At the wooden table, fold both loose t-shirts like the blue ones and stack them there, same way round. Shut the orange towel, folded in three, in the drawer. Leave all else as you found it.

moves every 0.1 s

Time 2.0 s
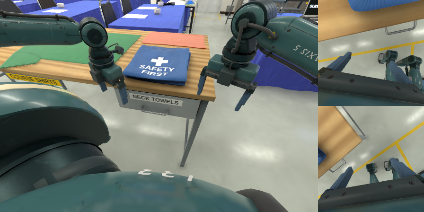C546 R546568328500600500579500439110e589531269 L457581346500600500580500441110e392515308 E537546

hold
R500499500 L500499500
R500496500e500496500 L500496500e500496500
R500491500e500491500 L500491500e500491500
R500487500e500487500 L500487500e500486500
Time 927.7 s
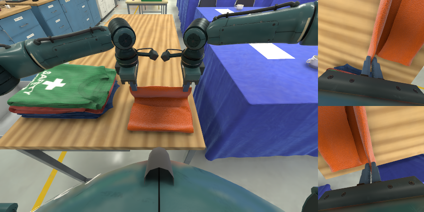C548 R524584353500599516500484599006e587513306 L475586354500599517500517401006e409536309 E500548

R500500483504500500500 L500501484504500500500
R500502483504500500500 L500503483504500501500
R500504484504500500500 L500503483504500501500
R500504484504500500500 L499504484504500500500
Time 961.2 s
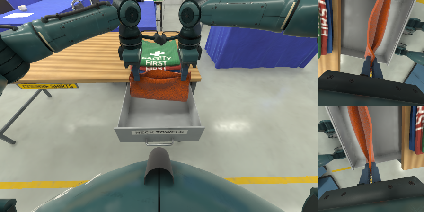C548 R522575360500600505498495600006e580513309 L478577359500600504502504400006e418530312 E500548

R500519519502500500500 L499519520502500500500
R500519518502501500500 L500519518503500500500
R500520516502501500500 L500519517
R500520516502500501500 L500520517502500500500
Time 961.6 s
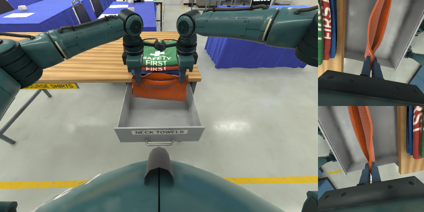C548 R522584368500600507498493600006e576519312 L478586367499600507502507400006e421534313 E500548

R499521516502500500500e491512504 L500522516e507507502
R499522515502500500500e490511504 L500522515502500500500
R500523513502500500500e492511503 L500522513
R500523511 L500523512502500499500
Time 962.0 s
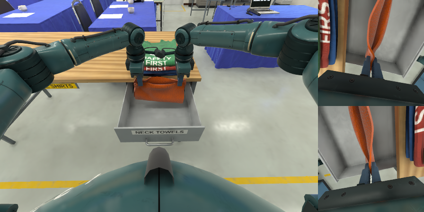C548 R521594374500600509498491600006e571525314 L478596373499600509502509400006e425538314 E500548

R499524509502500500500 L500524510
R500524507 L499525507
R501525505 L500525506
R500524504 L500523504
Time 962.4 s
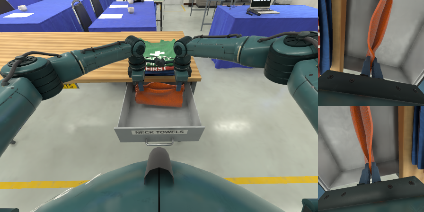C548 R521605377500600510498490600006e569532315 L478607376500600509502509400006e428544314 E500548

R499515502 L500515502
hold
hold
L500499500501500500500
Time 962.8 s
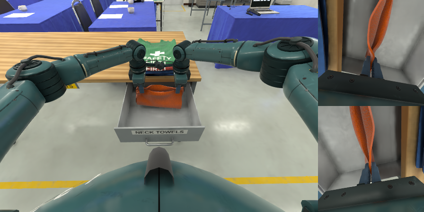C548 R521607377500600510498490599006e568534316 L478609376500600510502510400006e429546314 E500548

hold
L500500500
hold
hold
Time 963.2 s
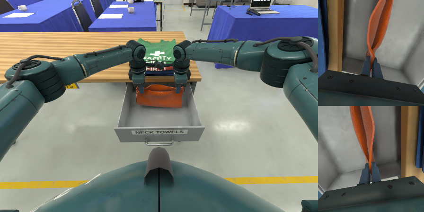C548 R521607377500599510498490599006e568534315 L478609376500599510502510401006e428546314 E500548

hold
hold
hold
hold
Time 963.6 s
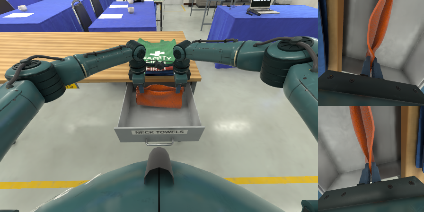C548 R521607378500599510498490599006e568534315 L478609376500599510502510401006e428546314 E500548

hold
hold
R500503507502500500500 L499504502502500501500
R500506513503500499500 L499509503502500502500
R500509510503500498500 L500512501502500502500
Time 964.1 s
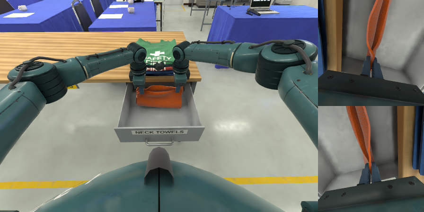C548 R521609381501599512498488599006e566536316 L478612377498599512502512401006e429547314 E500548

R500511504 L500513500502500502500
R500513499502501499500 L499514499502500502500
R500515497502501498500 L500514499502500502500
R500514495502500498500e500500500 L500513497
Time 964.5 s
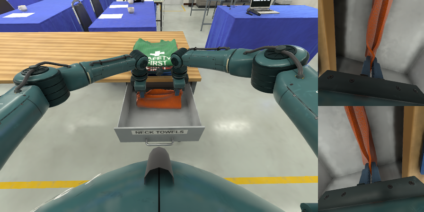C548 R521615380503599515498485599006e565538316 L478618376496599514502514401006e429549314 E500548

R500513493 L500512495501500501500
R500511492 L499511494
R501511490501500499500 L500511493501500501500e496501499
R501511489 L500511492
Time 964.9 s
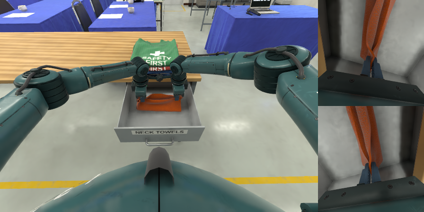C548 R521620376504599516498484599006e566539316 L478623373495599515502515401006e428551313 E500548

R501510490501500499500 L500509492501499501500
R500510489 L499510492501499501500
R500510489501501499500 L500509491501500501500
R501509489 L500509491
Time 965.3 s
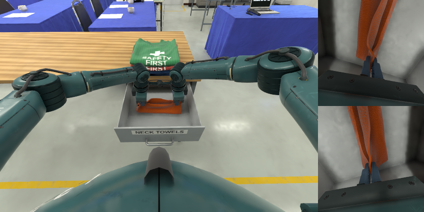C548 R521624372506598517498483599006e568539315 L478627369493598516502516401006e427553313 E500548

R501508489501500499500 L500509491501500501500
R500508488 L500508490
R500508488501500499500 L500508490501500501500
R501507487502500500500 L500507490
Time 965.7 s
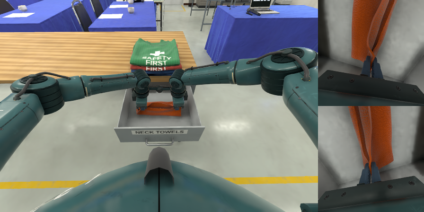C548 R521628366507598518498482598006e570539315 L478631365492598517502517402006e425554312 E500548

R501507487e506497499 L500507490502500500500
R501506487501500500500e503497500 L499506489
R500505488501500500500e502497500 L499506489
R500503493
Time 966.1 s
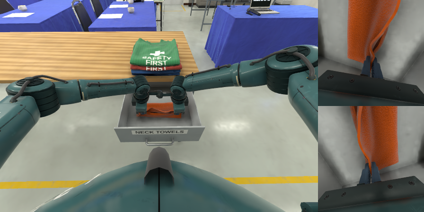C548 R522631361506598520498481598006e572539315 L478633361493598519502519402006e422556311 E500548

L500501498
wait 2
R500500500
hold
L499499501
hold
